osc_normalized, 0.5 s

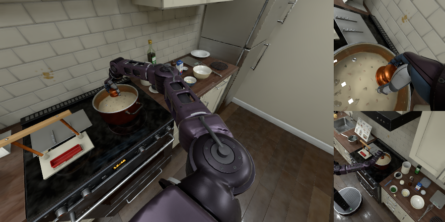R 671 -288 161, 0 0 -100, 97 26 0, 61, tips 13 3 105, 18 77 106, 4 77 105, -10 78 102, -24 79 90. Base. Camera 100 -65 580, 41 -53 -74, -79 -61 0

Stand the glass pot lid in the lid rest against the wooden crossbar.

[-0.005, -0.001, 0.005, 0.000, 0.000, 0.000, -0.49, -0.002, 0.024, -0.001, 0.000, -0.020, 0.000, 0.000, -0.030, 0.000, 0.000, -0.030, 0.000, 0.006, -0.020, 0.004, 0.000, 0.000, 0.000]
